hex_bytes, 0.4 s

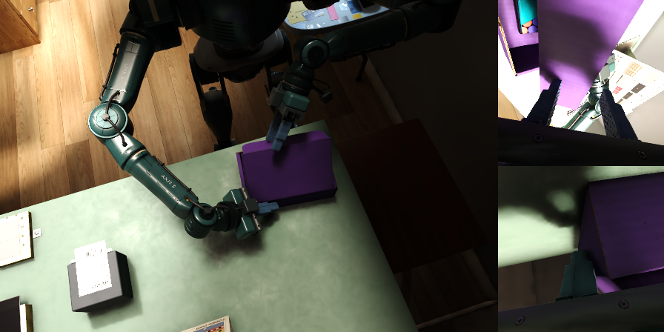R 9 905 268, 76 57 30, -36 -1 93, 0. L 14 765 386, -38 64 -67, 19 -65 -74, 50. Base. Camera 1259, -5 92 39, 100 6 0

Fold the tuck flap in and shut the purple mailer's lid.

8077FD80C800800800FFC83475F84D80B7DA8248B7800800800
